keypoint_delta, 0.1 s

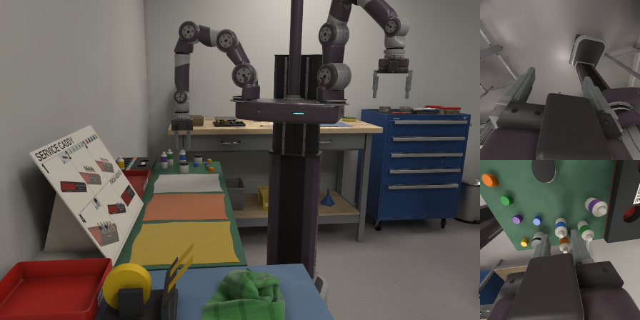R -259 334 1739, 0 100 1, -99 0 -12, 42. L 527 76 1365, 1 100 0, -93 1 36, 94. Base. Camera 431, 0 22 97, 100 -1 0

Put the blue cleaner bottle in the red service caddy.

R499502500501500500501500500 L500500500 B500500500
